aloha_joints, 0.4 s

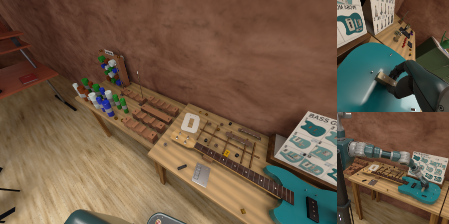R joints 54 73 -98 60 57 -57 118, 371 -684 76, 1 -1 -100, -27 -96 1, 16, tips 16 31 124, 24 61 126, 7 62 125, -10 43 56, -22 42 51. Torso joints 856. Base. Head 19 47. Camera 128 19 777, 64 23 -73, 33 -94 -1
[0.945, 1.268, -1.714, 1.051, 1.000, -0.991, 2.063, 0.16, 0.016, 0.031, 0.124, 0.024, 0.061, 0.126, 0.007, 0.062, 0.125, -0.010, 0.043, 0.056, -0.022, 0.042, 0.051, 0.856, 0.000, 0.000, 0.000, 0.334, 0.823]

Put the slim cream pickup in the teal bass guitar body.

[0.927, 1.246, -1.714, 1.018, 1.008, -0.974, 2.063, 0.00, 0.018, 0.055, 0.116, 0.022, 0.049, 0.122, 0.006, 0.052, 0.121, -0.010, 0.043, 0.056, -0.022, 0.042, 0.051, 0.856, 0.000, 0.000, 0.000, 0.334, 0.823]
